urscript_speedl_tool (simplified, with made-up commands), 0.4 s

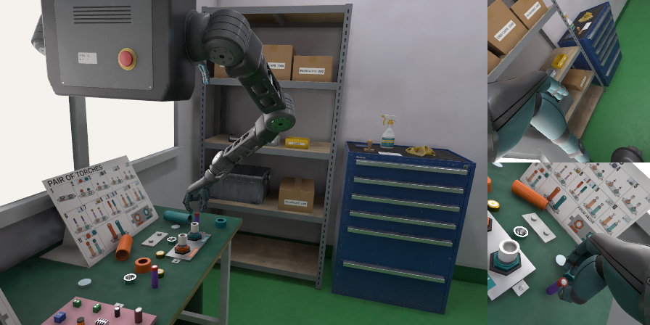R -169 485 1220, 0 100 1, -100 0 -9, 29, tips 15 26 124, 24 70 125, 6 69 125, -10 40 66. L -217 -25 1529, -1 100 0, -77 0 -64, 96, tips 15 12 123, 21 -106 124, 4 -106 125, -13 -107 122. Base. Camera 563, 1 22 97, 100 -4 0

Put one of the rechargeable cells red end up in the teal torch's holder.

right: speedl(in_tool([0.000, 0.000, 0.029, 0.00, 0.00, 0.00]), a=5)
right: rq_move(176)
right: set_thumb([0.000, -0.005, 0.000])
right: set_index([0.000, -0.003, 0.000])
right: set_middle([0.000, 0.000, 0.000])
right: set_ring([0.000, 0.003, 0.000])
left: speedl(in_tool([0.000, 0.000, 0.000, 0.00, 0.00, 0.00]), a=5)
left: rq_move(0)
left: set_thumb([0.000, 0.000, 0.000])
left: set_index([0.000, 0.000, 0.000])
left: set_middle([0.000, 0.000, 0.000])
left: set_ring([0.000, 0.000, 0.000])
set_base([0.000, 0.000, 0.000])
